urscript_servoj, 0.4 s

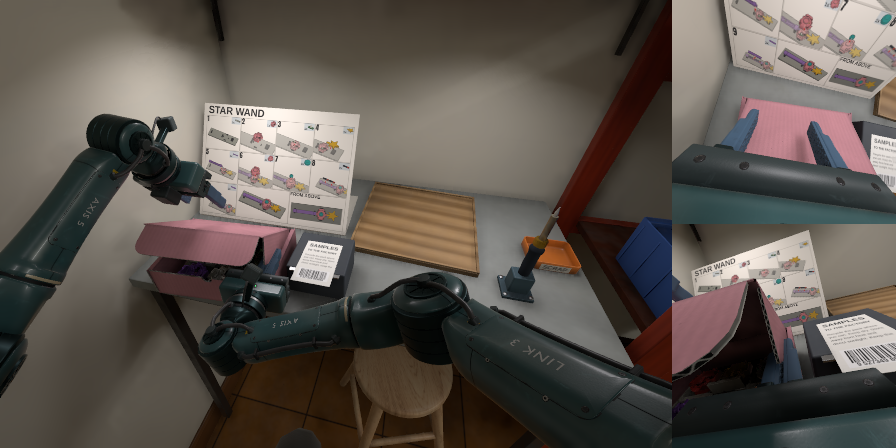R joints 64 -12 -108 63 -13 -97 -67, 570 69 899, 96 -28 -5, -28 -96 -3, 2. L joints 59 25 -33 78 -136 85 6, 659 207 987, 52 -19 -83, -33 -94 0, 69. Torso joints 386. Base. Head -6 38. Camera 115 -9 1327, 78 -8 -62, -11 -99 0
servoj([1.1102, -0.2081, -1.8765, 1.0993, -0.2345, -1.6937, -1.1665]) # right
rq_move(250) # right
servoj([1.0245, 0.4424, -0.5779, 1.3548, -2.3686, 1.4879, 0.1111]) # left
rq_move(96) # left
set_torso([0.386])
set_base([0.000, 0.000, 0.0000])
set_head([-0.1063, 0.6630])

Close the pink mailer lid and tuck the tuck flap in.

servoj([1.1097, -0.2043, -1.8742, 1.1035, -0.2314, -1.6883, -1.1632]) # right
rq_move(255) # right
servoj([1.2109, 0.2171, -0.6765, 0.7485, -2.4159, 1.3184, -0.0317]) # left
rq_move(2) # left
